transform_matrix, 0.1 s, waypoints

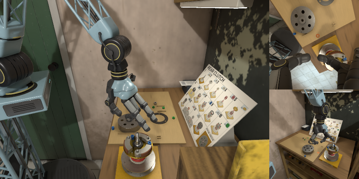R 473 -309 170, 1 -1 -100, 58 -81 1, 19, tips 0 -23 158, 30 125 157, 0 20 160, -30 125 157. Camera 329 -831 570, 31 83 -46, 93 -37 -4
matrix: 0.811 0.585 0.012 0.473 0.585 -0.811 -0.007 -0.309 0.005 0.012 -1.000 0.170; gripper: 0.019; thumb: 0.000 -0.023 0.158; index: 0.030 0.125 0.157; middle: 0.000 0.020 0.160; ring: -0.030 0.125 0.157

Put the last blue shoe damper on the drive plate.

matrix: 0.945 0.326 0.013 0.457 0.326 -0.946 0.001 -0.234 0.013 0.003 -1.000 0.131; gripper: 0.020
